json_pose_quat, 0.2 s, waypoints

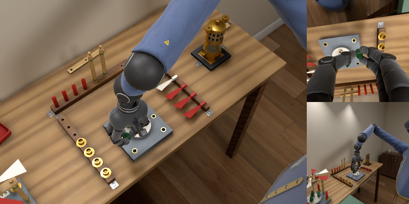R 594 149 979, 8 2 -100, 36 93 4, 7, tips 0 -15 177, 15 13 179, -15 14 178. Base. Camera 193 506 1972, 35 -42 -84, -76 -64 0
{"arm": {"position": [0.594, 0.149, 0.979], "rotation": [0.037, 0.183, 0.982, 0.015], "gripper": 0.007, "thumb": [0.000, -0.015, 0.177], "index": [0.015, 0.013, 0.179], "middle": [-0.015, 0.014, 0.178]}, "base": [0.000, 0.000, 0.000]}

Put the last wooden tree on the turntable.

{"arm": {"position": [0.595, 0.097, 0.972], "rotation": [0.037, 0.206, 0.978, 0.009], "gripper": 0.000, "thumb": [0.000, -0.011, 0.175], "index": [0.015, 0.010, 0.177], "middle": [-0.015, 0.011, 0.177]}}
